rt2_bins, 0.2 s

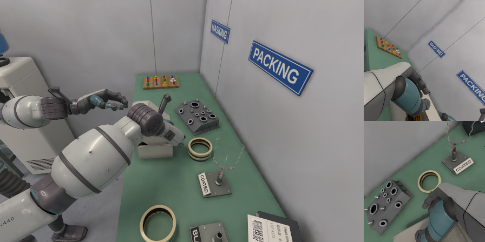R 729 250 903, -14 83 -54, 72 -29 -64, 61, tips 21 17 153, 30 98 155, 5 99 155. L 518 278 1009, 96 -25 -14, -25 -97 0, 12, tips 22 -42 153, 30 -74 154, 6 -75 154. Base. Camera 776 -308 1400, 0 78 -62, 100 2 2

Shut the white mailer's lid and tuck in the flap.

0 128 128 128 128 128 128 126 128 128 128 128 128 128 128 128 128 138 105 149 126 126 121 225 128 128 128 128 128 128 128 128 128 128 128 128
